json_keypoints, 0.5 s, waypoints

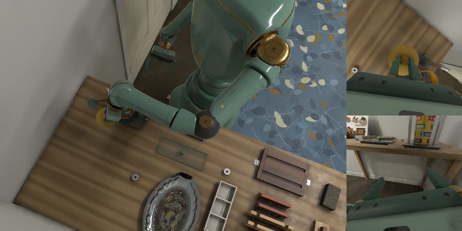R 291 -110 768, 63 76 -13, 76 -59 26, 110. L 609 75 960, 33 -17 -93, -45 -89 0, 23. Base. Camera 660 576 2083, -23 -32 -92, -88 47 6
{"right": {"points": [214.7, -202.2, 783.3, 240.9, -72.2, 750.8, 340.3, -148.7, 785.2]}, "left": {"points": [569.9, 95.5, 1071.8, 599.3, 56.2, 960.3, 618.7, 94.1, 960.2]}, "base": [0.0, 0.0, 0.000]}

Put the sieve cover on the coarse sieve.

{"right": {"points": [214.7, -202.0, 783.6, 240.9, -72.1, 751.0, 340.3, -148.6, 785.1]}, "left": {"points": [482.7, 50.4, 1093.0, 511.7, 14.7, 981.0, 528.2, 43.5, 981.0]}}
